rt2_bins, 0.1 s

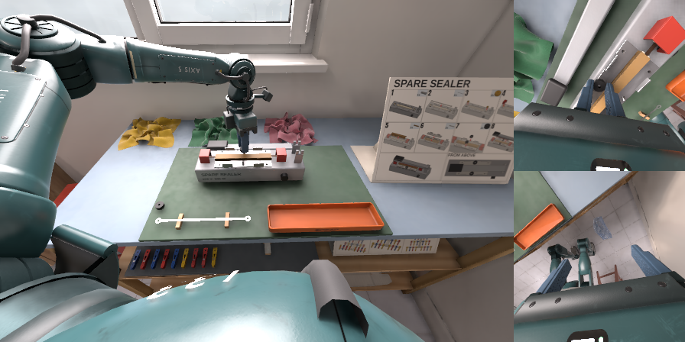R 337 -341 305, 0 1 -100, 0 -100 -1, 110. L 521 202 96, 1 0 -100, -76 -65 -1, 22. Base. Head 18 45. Camera 107 25 436, 67 22 -71, 31 -95 0

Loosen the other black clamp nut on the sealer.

0 128 128 128 128 128 128 0 128 128 128 127 127 169 255 128 128 128 128 128
